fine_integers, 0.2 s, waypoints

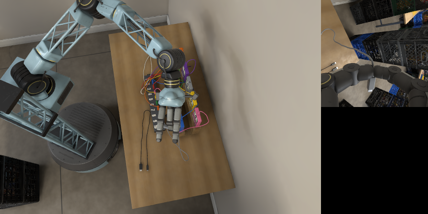R 69 -762 491, -71 -35 -61, -65 -2 76, 0, tips 0 -13 158, 30 116 165, 0 6 160, -30 115 165. Base. Camera -185 -817 1420, 32 14 -94, 39 -92 0
6874,-76243,49138,17484,-14513,-4578,0,0,-1303,15805,3034,11565,16470,0,635,16049,-3035,11509,16459,0,0,0

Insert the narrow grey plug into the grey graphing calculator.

9600,-75517,48770,17500,-15569,-1515,0,0,-1104,15704,3034,11671,16342,0,270,15848,-3034,11232,16614,25,0,-2
